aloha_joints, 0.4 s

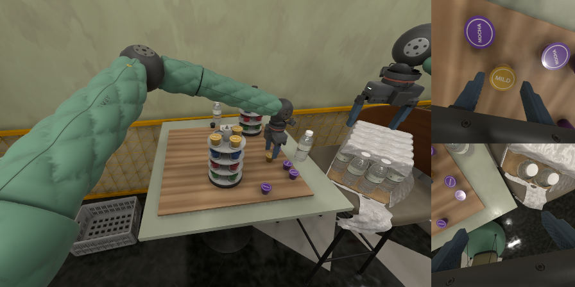R joints 101 67 -83 114 -80 104 -132, 669 -399 301, 0 0 -100, 0 -100 0, 110. L joints 104 7 -116 85 107 -68 1, 793 -158 67, 0 0 -100, -94 -34 0, 54. Torso joints 540. Base. Camera 149 7 565, 80 12 -59, 14 -99 -1
[1.820, 0.127, -2.021, 1.481, 1.870, -1.184, 0.018, 0.50, 1.762, 1.176, -1.448, 1.983, -1.388, 1.812, -2.309, 1.00, 0.540, 0.000, 0.000, 0.000]

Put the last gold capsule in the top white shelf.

[1.798, 0.119, -2.042, 1.476, 1.854, -1.157, 0.023, 0.50, 1.760, 1.178, -1.449, 1.985, -1.389, 1.810, -2.308, 1.00, 0.542, 0.000, 0.000, 0.000]
